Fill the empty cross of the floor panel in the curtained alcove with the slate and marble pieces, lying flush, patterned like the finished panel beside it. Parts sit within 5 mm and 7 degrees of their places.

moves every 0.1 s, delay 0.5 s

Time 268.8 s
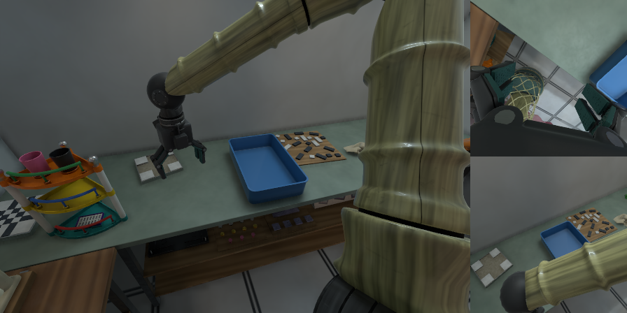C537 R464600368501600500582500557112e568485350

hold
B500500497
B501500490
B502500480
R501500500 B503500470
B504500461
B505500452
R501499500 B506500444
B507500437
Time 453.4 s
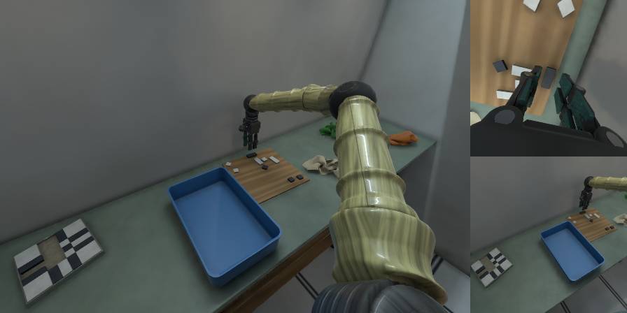C537 R525656481500600499451501587035e585555385

R499502499
R499500499
hold
hold
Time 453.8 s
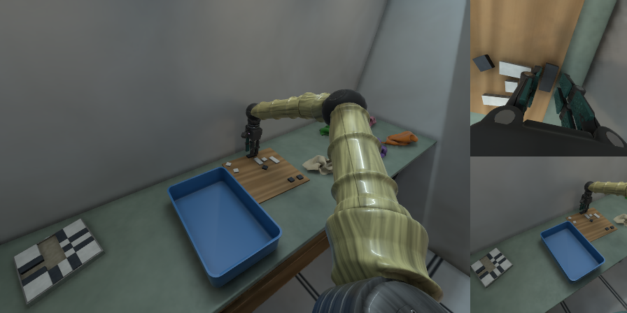C537 R527667484500600500452500588035e582562387

hold
hold
hold
R499499499
hold
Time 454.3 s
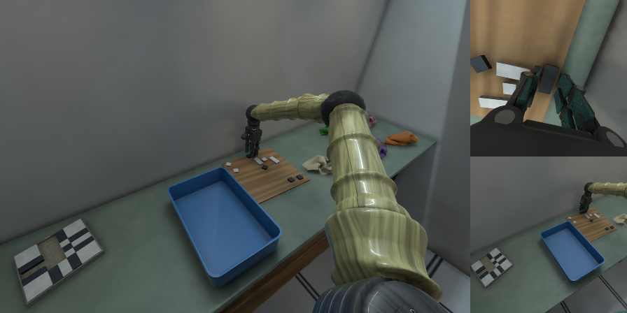C537 R527668484500600500452500588035e582562387

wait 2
R500501499
R500504499
R500506499
R500506499
R500504499
R499502499
R499500499
hold
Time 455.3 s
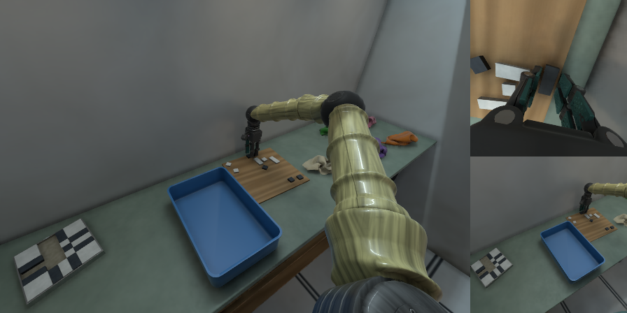C537 R527669484500600500452500588035e581563387

R500499499500501500485
hold
hold
R499499500
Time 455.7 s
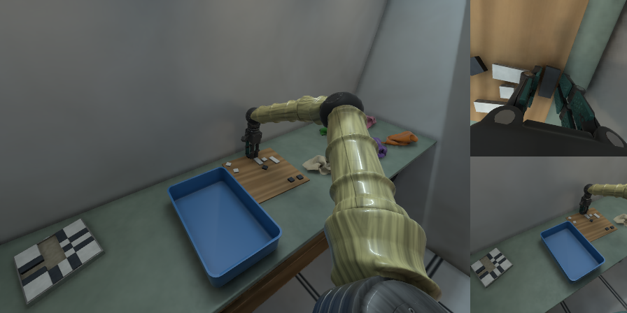C537 R527671483500600500452500588035e581564387

hold
R499499499500500500494
hold
hold
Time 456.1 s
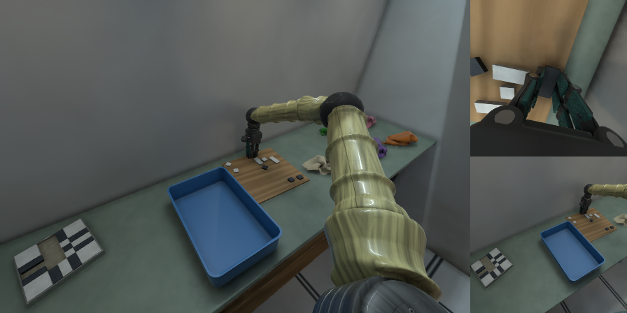C537 R527671483500600500453500588025e581564387

hold
R500493500
R499485499
R497475496500502500500
R493468492500504499500e508485495
R483462485500506500500
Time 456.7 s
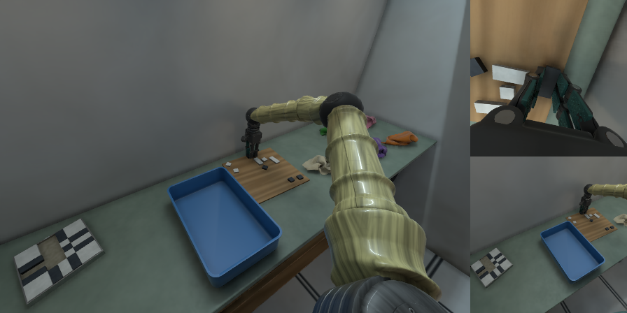C537 R527671483500600500453500588025e581564387

R473462477500507500500
R466467470500507500500
R461474467499507500500e498479495
R459481465499507500500e495483497
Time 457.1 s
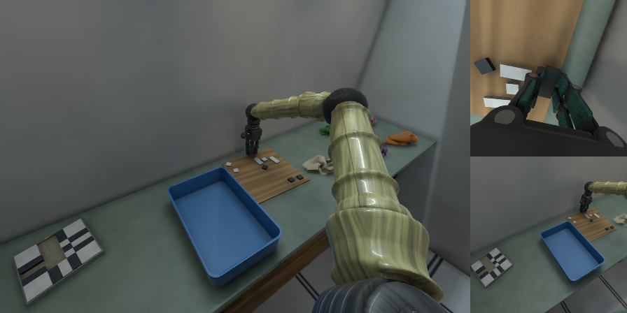C537 R526662482500600500456500590025e583559386

R459485465499507500500e492483498
R458487465499507500500e488483499
R457490464499508500500e484485500
R456492464500508500500e482486500
